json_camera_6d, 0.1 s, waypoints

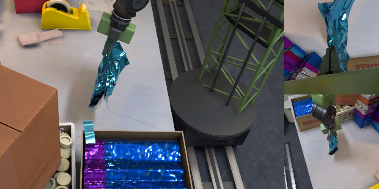R -125 -130 1306, -38 73 57, 92 34 18, 2. Base. Camera 1821, 13 -66 -74
{"arm": {"position": [-0.125, -0.130, 1.306], "rotation": [0.064, -0.592, 0.804, 0.921, 0.345, 0.181], "gripper": 0.002}, "base": [0.000, 0.000, 0.000]}

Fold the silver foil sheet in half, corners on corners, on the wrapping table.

{"arm": {"position": [-0.129, -0.130, 1.305], "rotation": [-0.086, -0.625, 0.776, 0.913, 0.263, 0.313], "gripper": 0.000}, "base": [0.000, 0.000, 0.000]}
